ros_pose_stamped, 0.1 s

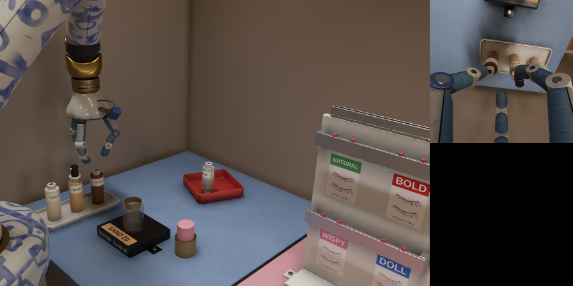R 438 52 150, 2 0 -100, -77 64 -1, 42, tips 0 -29 146, 25 15 146, -25 15 146. Base. Camera -290 -610 543, 85 40 -35, 44 -90 4
pose: {position: {x: 0.4384, y: 0.0525, z: 0.1499}, orientation: {x: -0.426, y: 0.905, z: -0.005, w: 0.006}}
gripper: {position: 0.0424}
thumb: {thumb_x: 0.0000, thumb_y: -0.0293, thumb_z: 0.1461}
index: {index_x: 0.0251, index_y: 0.0147, index_z: 0.1464}
middle: {middle_x: -0.0250, middle_y: 0.0150, middle_z: 0.1462}
base: {forward: 0.0000, left: 0.0000, turn_left: 0.000}

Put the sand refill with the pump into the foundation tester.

pose: {position: {x: 0.4144, y: 0.0768, z: 0.1427}, orientation: {x: -0.398, y: 0.918, z: 0.000, w: 0.002}}
gripper: {position: 0.0429}
thumb: {thumb_x: 0.0000, thumb_y: -0.0298, thumb_z: 0.1462}
index: {index_x: 0.0251, index_y: 0.0149, index_z: 0.1463}
middle: {middle_x: -0.0261, middle_y: 0.0151, middle_z: 0.1463}
base: {forward: -0.0001, left: 0.0000, turn_left: 0.000}
